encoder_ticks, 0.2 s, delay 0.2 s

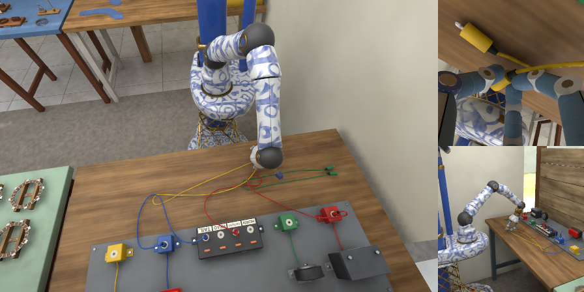R joints -25 47 -16 88 23 75 85, 452 150 27, -47 9 -88, 4 -99 -12, 6, tips 0 -16 145, 5 7 140, -5 7 144. Torso joints 480. Base. Camera 837 -34 764, -52 2 -85, 7 100 -2
1764,2588,1864,3047,2309,2906,3017,6,0,-16,145,5,7,140,-5,7,144,480,0,0,2048

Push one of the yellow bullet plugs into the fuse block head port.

1763,2576,1863,3045,2305,2921,3021,29,0,15,124,-20,-12,117,25,-15,111,480,0,0,2048
